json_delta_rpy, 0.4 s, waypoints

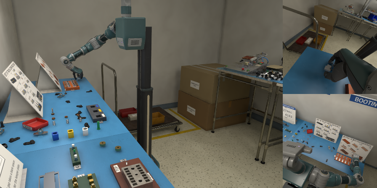R 352 -508 922, -4 -34 -94, -99 13 0, 20, tips 15 22 125, 16 71 126, 7 43 74, -10 40 66, -22 39 59. Base. Camera 615 1511 1389, -39 -87 -30, -91 41 1

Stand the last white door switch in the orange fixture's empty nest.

{"arm": {"position": {"x": 0.6, "y": 0.2, "z": -4.9}, "rotation": {"roll": 0.0, "pitch": -0.1, "yaw": 0.1}, "grip": 0.18, "thumb": {"thumb_x": 0.0, "thumb_y": 3.5, "thumb_z": 0.0}, "index": {"index_x": -0.1, "index_y": -3.6, "index_z": 0.0}, "middle": {"middle_x": 0.0, "middle_y": 0.0, "middle_z": 0.1}, "ring": {"ring_x": 0.0, "ring_y": 0.0, "ring_z": -0.3}, "little": {"little_x": 0.2, "little_y": 0.0, "little_z": -0.3}}, "base": {"forward": 0.0, "left": -0.1, "turn_left": 0.0}}
